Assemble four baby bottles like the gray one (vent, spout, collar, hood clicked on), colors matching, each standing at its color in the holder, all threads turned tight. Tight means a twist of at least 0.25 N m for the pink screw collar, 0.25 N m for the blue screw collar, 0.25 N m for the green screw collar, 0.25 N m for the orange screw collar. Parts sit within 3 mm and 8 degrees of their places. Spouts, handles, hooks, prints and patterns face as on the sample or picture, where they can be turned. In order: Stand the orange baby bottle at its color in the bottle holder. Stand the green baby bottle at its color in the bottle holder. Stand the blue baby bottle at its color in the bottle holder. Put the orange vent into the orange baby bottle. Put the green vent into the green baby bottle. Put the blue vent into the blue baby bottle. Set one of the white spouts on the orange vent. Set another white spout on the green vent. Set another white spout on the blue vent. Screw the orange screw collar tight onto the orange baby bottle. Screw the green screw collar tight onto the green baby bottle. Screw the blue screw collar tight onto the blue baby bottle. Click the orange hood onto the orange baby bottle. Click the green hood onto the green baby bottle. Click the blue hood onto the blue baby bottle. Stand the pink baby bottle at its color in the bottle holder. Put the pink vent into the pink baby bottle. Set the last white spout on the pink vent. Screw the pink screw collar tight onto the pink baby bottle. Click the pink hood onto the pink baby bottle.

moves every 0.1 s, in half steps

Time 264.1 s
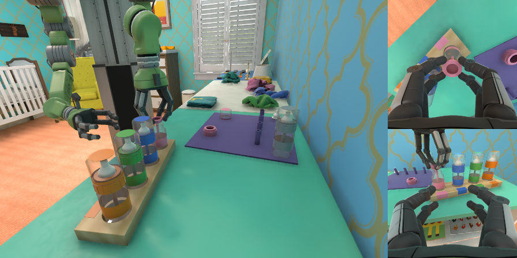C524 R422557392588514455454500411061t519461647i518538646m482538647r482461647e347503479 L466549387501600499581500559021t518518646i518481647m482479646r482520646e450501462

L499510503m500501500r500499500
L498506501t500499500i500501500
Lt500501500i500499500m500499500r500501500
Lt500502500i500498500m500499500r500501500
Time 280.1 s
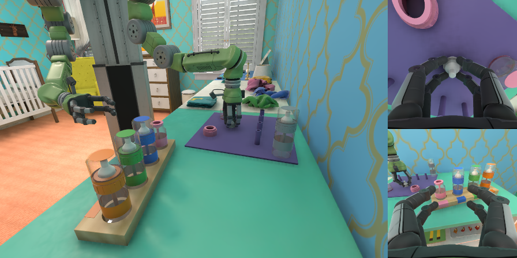C524 R422544392588514455454500411061t519461647i518538646m482538647r482461647e345497484 L534574431501600500494500600016t519514647i518483647m482485647r482515647e469508471

hold
Lr500495498
hold
hold
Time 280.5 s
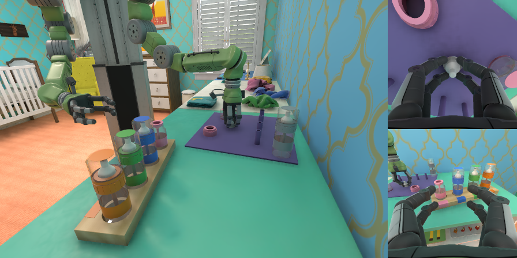C524 R422544392588514455454500411061t519461647i518538646m482538647r482461647e345497484 L534574431500600500494500600016t519515647i518483647m482487647r482514647e469508471

L492476498
L483454492500502500500
L459444477500508500500
L434448461500512500500
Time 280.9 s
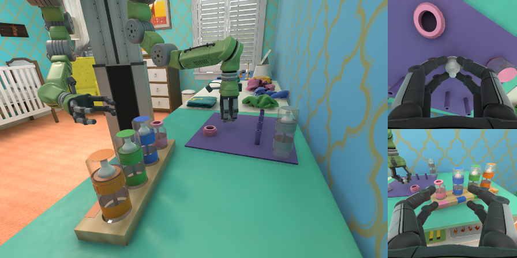C524 R422544392588514455454500411061t519461647i518538646m482538647r482461647e345497484 L529566427501600500498500600016t519515647i518483647m482487647r482514647e466506472

L418454451500514500500
L413462447500516500500
L409466444499516503500
L408466443499516503500
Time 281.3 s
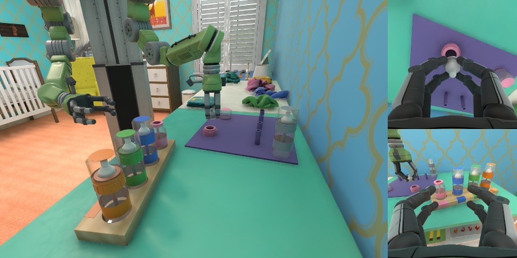C524 R422544392588514455454500411061t519461647i518538646m482538647r482461647e345497484 L513559417501600500507500600016t519515647i518483647m482487647r482514647e459504472

L408464443499516503500e478490493
L409464444501516502500e482492490
L409466444500516500500
L409466444498516501500
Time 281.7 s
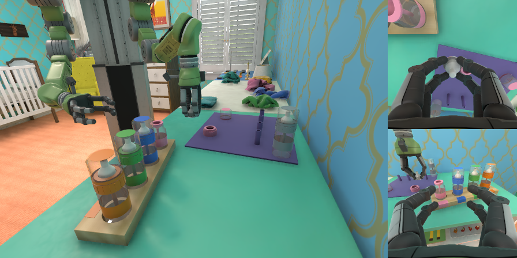C524 R422544392588514455454500411061t519461647i518538646m482538647r482461647e345497484 L492551404502600500520500598016t519515647i518483647m482487647r482514647e455502470

L409466444499516503500
L412466445499516503500
L412468445499514503500
L420474450498514501500
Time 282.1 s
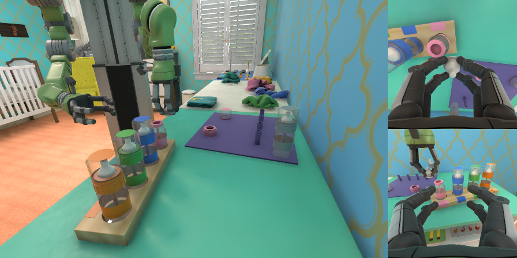C524 R422544392588514455454500411061t519461647i518538646m482538647r482461647e345497484 L474544392501600500531500595016t519515647i518483647m482487647r482514647e452498465

L436482460498512501500
L457486473498508501500
L476492489
hold
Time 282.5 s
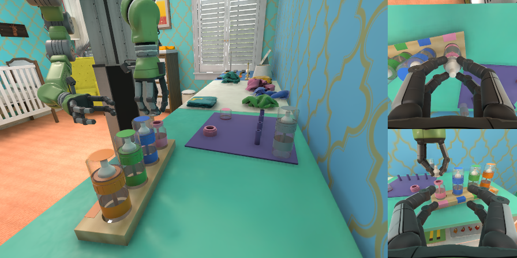C524 R422544392588514455454500411061t519461647i518538646m482538647r482461647e345497484 L466542387501600499535500594016t519515647i518483647m482487647r482514647e450495461

L499500503501500502500
hold
hold
hold
hold
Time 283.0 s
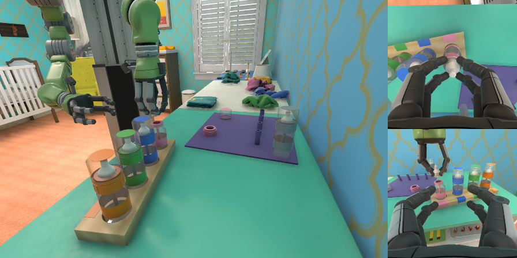C524 R422544392588514455454500411061t519461647i518538646m482538647r482461647e345497484 L466542387500600500535500594016t519515647i518483647m482487647r482514647e450495461

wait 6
L501498502
hold
hold
hold
L502506499
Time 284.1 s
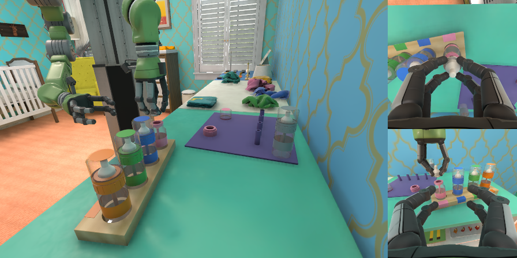C524 R422544392588514455454500411061t519461647i518538646m482538647r482461647e345497484 L466542387500600500535500594016t519515647i518483647m482487647r482514647e451495461

L503512498
L502516499498500501500
L500516500
L499518503
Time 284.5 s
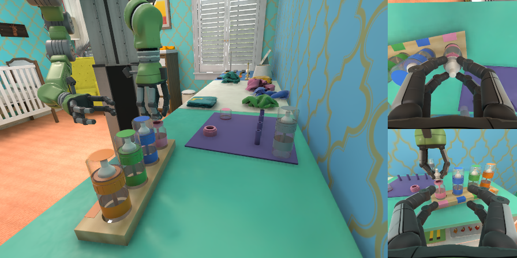C524 R422544392588514455454500411061t519461647i518538646m482538647r482461647e345497484 L467546386500600500535500594016t519515647i518483647m482487647r482514647e451497461

L499518503
L499516503
L500512500
L500506500
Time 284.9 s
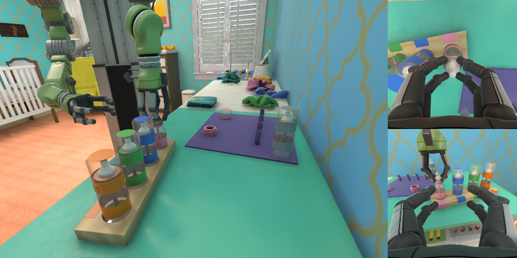C524 R422544392588514455454500411061t519461647i518538646m482538647r482461647e345497484 L467549386500600499535501594016t519515647i518483647m482487647r482514647e451498461

hold
hold
L499496503
L499494503t500499499i500503499m500501499r500499499
L498494501t500504500i500498500m500495500r500504500
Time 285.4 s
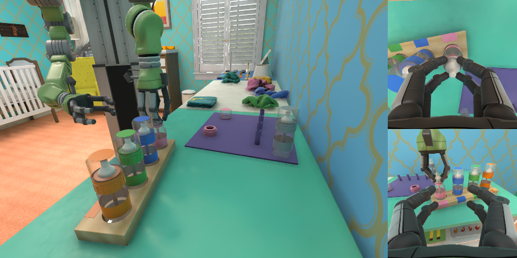C524 R422544392588514455454500411061t519461647i518538646m482538647r482461647e345497484 L467549386500600499535501594016t519515647i518483647m482487647r482514646e451498461

Lt500507500i500496500m500492500r500507500
Li500495500m500491500r500508500
Lm500494500r500505500
hold
